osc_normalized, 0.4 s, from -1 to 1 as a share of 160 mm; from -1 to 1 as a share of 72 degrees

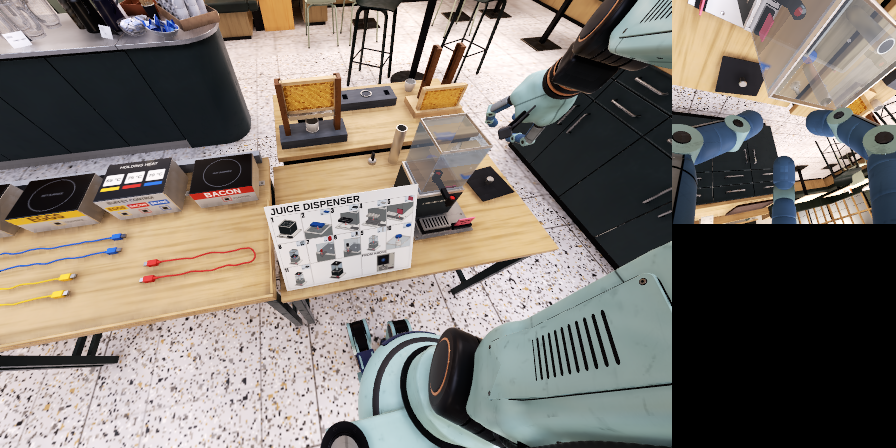R 406 -264 422, 45 -27 -85, 89 6 45, 38, tips 0 -26 147, 23 14 147, -23 14 147. Base. Camera 40 199 739, 50 -10 -86, -19 -98 0

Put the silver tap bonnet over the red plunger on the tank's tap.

[0.000, 0.000, 0.000, 0.000, 0.000, 0.000, 0.47, 0.000, 0.000, 0.000, 0.000, 0.000, 0.000, 0.000, 0.000, 0.000, 0.211, -0.345, 0.000]
